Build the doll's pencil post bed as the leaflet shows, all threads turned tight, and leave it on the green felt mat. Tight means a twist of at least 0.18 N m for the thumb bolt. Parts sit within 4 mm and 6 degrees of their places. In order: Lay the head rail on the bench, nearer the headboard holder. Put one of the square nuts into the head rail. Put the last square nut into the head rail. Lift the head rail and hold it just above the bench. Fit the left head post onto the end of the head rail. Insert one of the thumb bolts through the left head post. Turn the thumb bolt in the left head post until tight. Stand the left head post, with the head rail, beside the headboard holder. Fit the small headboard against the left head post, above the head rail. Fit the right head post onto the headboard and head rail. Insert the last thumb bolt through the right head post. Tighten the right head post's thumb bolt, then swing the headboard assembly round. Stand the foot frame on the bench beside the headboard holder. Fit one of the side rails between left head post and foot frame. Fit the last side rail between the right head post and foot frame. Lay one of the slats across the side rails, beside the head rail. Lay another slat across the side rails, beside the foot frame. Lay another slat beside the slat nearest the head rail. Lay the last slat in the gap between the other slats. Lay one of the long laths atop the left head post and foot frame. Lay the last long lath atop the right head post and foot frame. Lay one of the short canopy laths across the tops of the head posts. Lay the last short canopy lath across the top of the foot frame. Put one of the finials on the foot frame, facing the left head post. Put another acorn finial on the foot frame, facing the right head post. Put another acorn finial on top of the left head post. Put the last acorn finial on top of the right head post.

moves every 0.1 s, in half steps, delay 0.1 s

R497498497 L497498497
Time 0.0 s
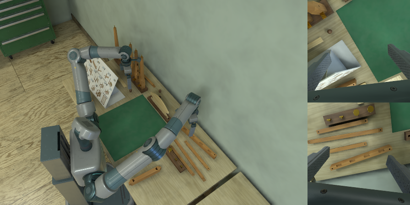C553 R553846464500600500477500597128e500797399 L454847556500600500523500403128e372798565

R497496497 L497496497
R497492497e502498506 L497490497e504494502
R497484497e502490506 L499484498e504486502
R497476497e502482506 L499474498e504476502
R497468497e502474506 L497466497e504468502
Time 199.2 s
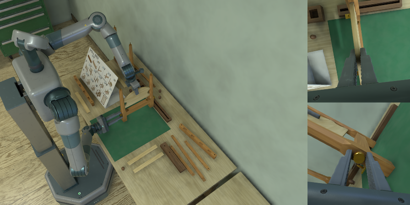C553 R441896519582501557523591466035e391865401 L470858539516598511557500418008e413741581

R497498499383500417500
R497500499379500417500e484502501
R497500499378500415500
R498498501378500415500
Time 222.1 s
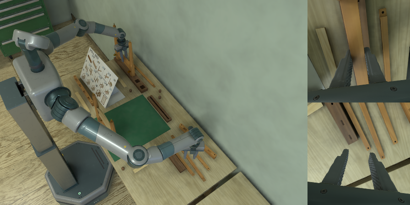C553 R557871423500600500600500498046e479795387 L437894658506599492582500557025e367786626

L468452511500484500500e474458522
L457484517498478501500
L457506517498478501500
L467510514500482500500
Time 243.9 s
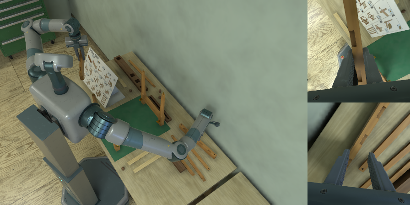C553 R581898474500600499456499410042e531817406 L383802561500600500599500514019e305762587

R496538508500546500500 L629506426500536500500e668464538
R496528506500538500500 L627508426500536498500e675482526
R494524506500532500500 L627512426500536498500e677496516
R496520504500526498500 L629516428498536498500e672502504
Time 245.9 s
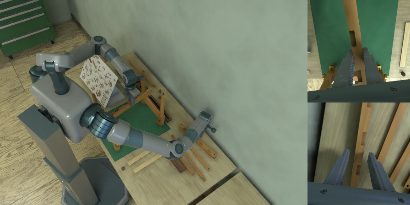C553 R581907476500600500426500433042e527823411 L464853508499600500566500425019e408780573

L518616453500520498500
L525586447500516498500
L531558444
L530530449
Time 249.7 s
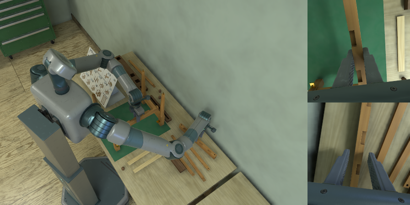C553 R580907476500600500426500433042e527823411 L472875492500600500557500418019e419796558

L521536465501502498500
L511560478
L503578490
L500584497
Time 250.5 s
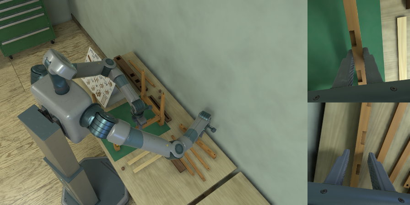C553 R580907476500600500426500433042e527823411 L476894487500600501556500417019e422806549

L496528499
L497524500
L497520500
L497518500
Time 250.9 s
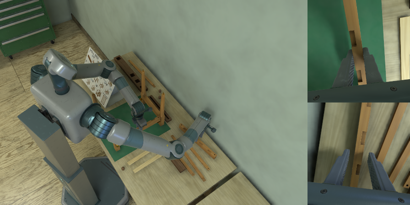C553 R580907476500600500426500433042e527823411 L476899487500600500556500417019e421809548

hold
hold
L497500500500500500500
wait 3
L497498500
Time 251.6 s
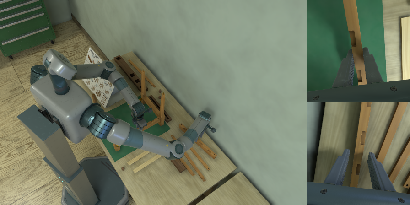C553 R580907476500600500426500433042e527823411 L476901487500600500556500417019e421810547

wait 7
R498508499 L497498500500500500516
R496520499 L497496500
R496538499 L498490499
R494548501 L498480499
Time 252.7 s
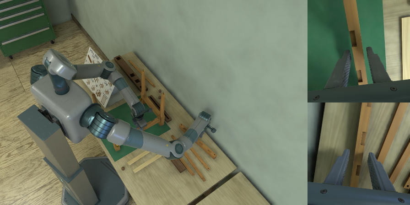C553 R580908476500600500426500433042e526824412 L476901487500600500556500417035e421810547

R497546500 L497464497
R497536500 L496452499
L497452500
L497462500
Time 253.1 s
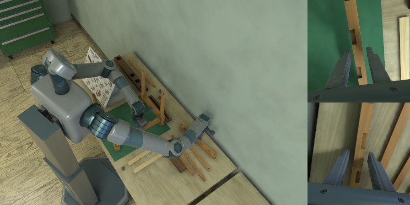C553 R580916476500600500426499433042e525826415 L476896487500600500556500417035e421808549

L497478500
hold
hold
R497498500500500500460
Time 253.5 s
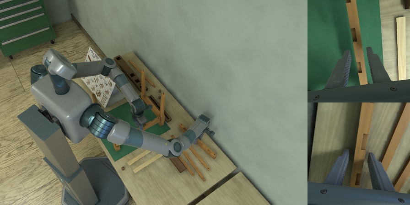C553 R580917476500600500426500433042e525827415 L476892487500600500556500417035e422805550

R497498500500500500460
R497496500500500500460
R496496499500500500481
hold
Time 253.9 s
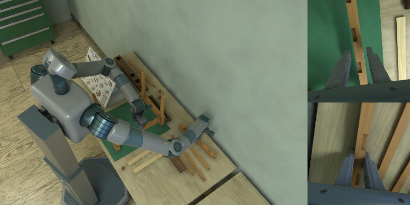C553 R580917476500600500426499433020e525827415 L476892487500600500556500417035e422805550

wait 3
R498484499 L488492511500496500510
R497466500 L477484528500490500500
R492436509501498498500 L460476552500480500500
R485410521500494500500 L445468574500472500500
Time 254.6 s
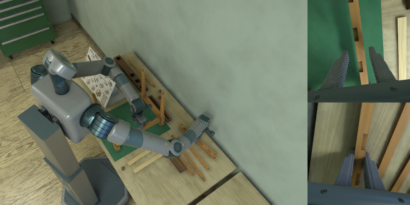C553 R580916476500600500426499433020e525826415 L475891488500600500558500418045e421805551

R473394545500488500500 L429464589500466500500
R461390566500484500500 L419460602500462500500
R454392581500480500500 L411460608500458500500
R451394589500478500500 L407462610500456500500
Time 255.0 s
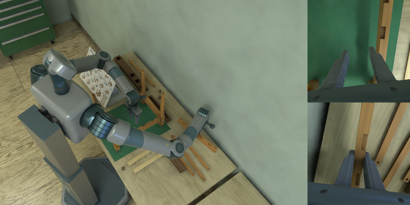C553 R577901482500600500430500429020e528822413 L465886502500600500571500430045e410802564

R449394590500478500500 L401464605500456500500
R448394589500478500500 L397468604499456502500
R445396589500476500500 L392472600499454502500
R439400590502474501500 L389476598499454502500
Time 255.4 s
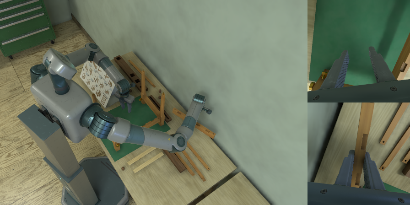C553 R569884496501600500439500421020e530818421 L450880519501600500586499449045e390798578

R434404590502472501500 L384482591500452500500
R425412588500470500500 L379488587502452501500
R416418586500466500500e500466575 L376498582502452501500
R405428585500464500500e504456571 L373508577502454501500
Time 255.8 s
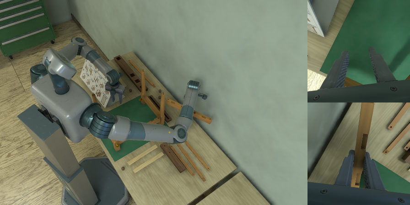C553 R559869511500600500452500412020e531814431 L432877535501600500597499474045e366795588

R393440580500460500500e506450565 L369520568500454500500
R385452574500458500500e505450563 L368532560500454500500
R377466568499456502500e496464561 L369542553499454502500
R372478561500454503500e491470562 L370550548499456502500
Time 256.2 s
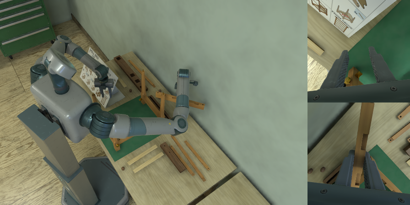C553 R543859525501600500472500404020e532806442 L411879547501600500600499500045e340794590

R369492553500454503500e487478557 L374560544502458501500
R362500545502454501500 L373566538502460501500
R360506532500454500500 L375574532502460501500
R359510524500456500500e476504548 L378576529500462500500
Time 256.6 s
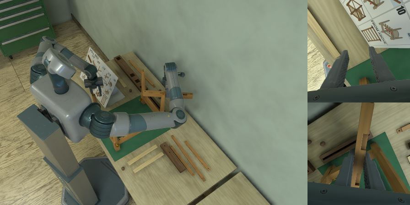C553 R522857535501600500498500400020e530802451 L391889555500600500597500524045e317794586

R359514511499458502500e479498545 L382580525500464500500
R359518498500460503500e478504539 L387578521500466500500
R361524484500462503500e475518531 L401572517500470500500
R364530471500464503500 L417560512500476500500
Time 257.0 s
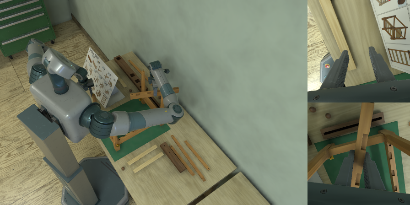C553 R499859538501600500522500402020e526803458 L371902559500600500590500544045e299794579

R367534461499468502500 L437548508500480500500
R369534452499470502500 L452536505502486501500
R371536446500472500500 L470522502
R375536444500474500500e475518524 L484510500
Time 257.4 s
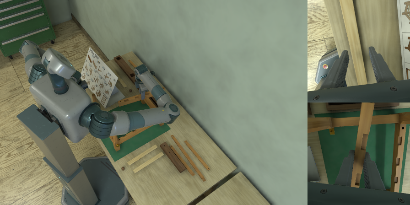C553 R477865533501600500540500408020e522809461 L359911561500600499584500555045e292794575

R380536451499476502500e475512531 L496502499500498500500
R390532464499478502500e468512539
R405526492500484503500e458518545
R425520519
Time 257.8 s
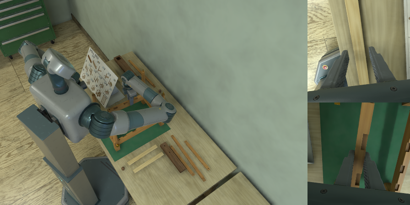C553 R457871525501600500553499415020e517812466 L357913562500600500583500556045e291794575

R448512532
R467508530500498500500
hold
R494500508
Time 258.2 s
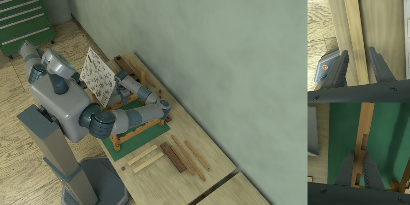C553 R447874529500600500556500417020e510814473 L357913562500600499582500557045e291794575

hold
hold
hold
L500498497
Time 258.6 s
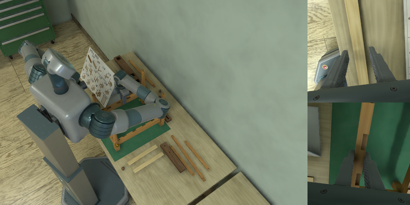C553 R446875530500600500557500418020e509814474 L357913562500600500582500557045e291794575

R500496497
R501496496 L501498496
L502498494
hold
R503498497
hold
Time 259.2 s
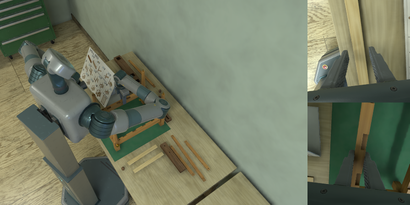C553 R446874530500600500557500418020e509814474 L358913561500600500582500557045e291795575

hold
R495498506
R486500517
R477506531
R474514538
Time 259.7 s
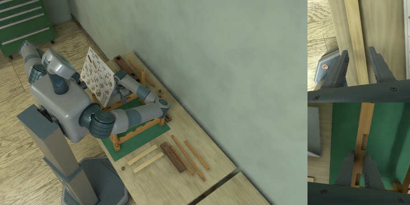C553 R446875531500600500557500418020e508814475 L358913561500600500582500557045e291795575

R479536532
R488560518
R496580505
R498586499
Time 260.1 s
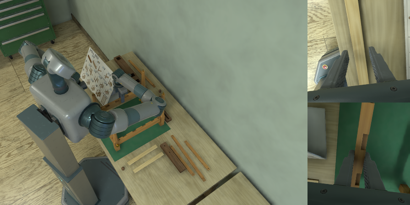C553 R442880537500600499557499418020e503816478 L358913561500600499582500557045e291795575

R500574497
R500558497
R498540499
R500532497
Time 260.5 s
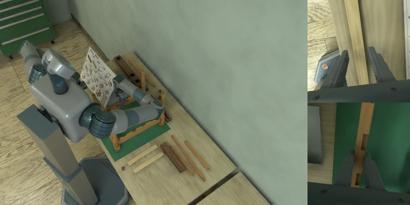C553 R442893537500600500557499418020e501822476 L358913561500600500582500557045e291795575

R500526497
R501524496
R501520498
R500518497
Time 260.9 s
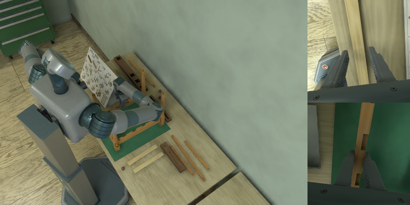C553 R442898537500600500557500418020e500825475 L358913561500600500582500557045e291795575

hold
R500504497
hold
hold
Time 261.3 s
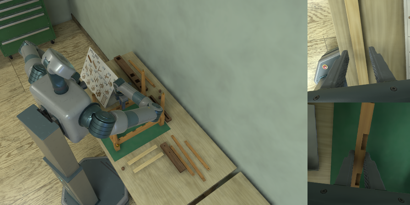C553 R442901537500600500557500418020e499826475 L358913561500600500582500557045e291795575

R500500497500500500516 L500504497
R500498497 L500514497
R500490497 L501528496
R500478497 L501536496
R501462498 L501534498
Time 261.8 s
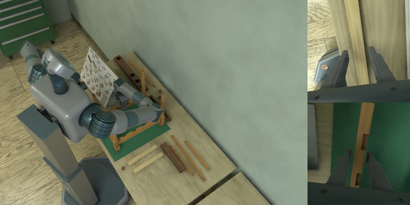C553 R442901537500600500557500418036e499826475 L358915561500600499582500557045e292796575

R501450498 L501524498
R501452498 L500514497
R500462497
R499478494 L500500497
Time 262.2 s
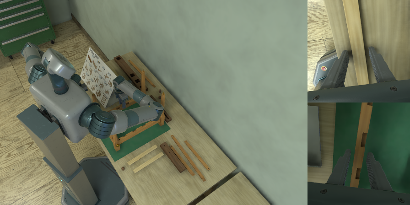C553 R442894537500600500557500418036e500823476 L358920561500600499582500557045e293799575

R501488496
hold
L501498498501500498460
L501498498501500498460
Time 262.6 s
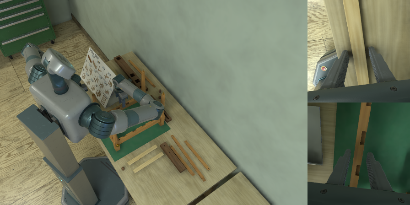C553 R442891537500600500557500418036e501822476 L358920561500600499582500557045e293799575

L500498497500500500471
hold
hold
hold
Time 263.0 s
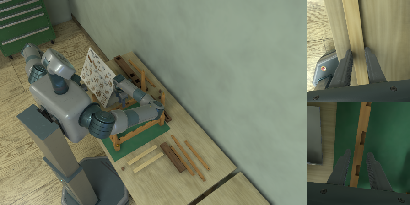C553 R442891537500600500557500418036e501822476 L358920561500600500582500557027e293799575

R505496488502492501510
R509494479502484501500
R517492470500476500500
R520490462500470500500
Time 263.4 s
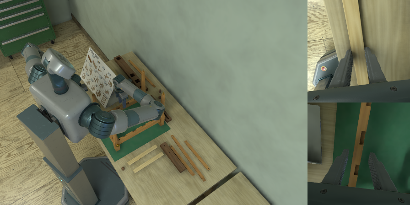C553 R443891536500600500559500420046e502822475 L358920561500600500582500557027e293799575

R524488455500464500500
R527488448500456500500
R531488443500452500500
R533486441500450500500
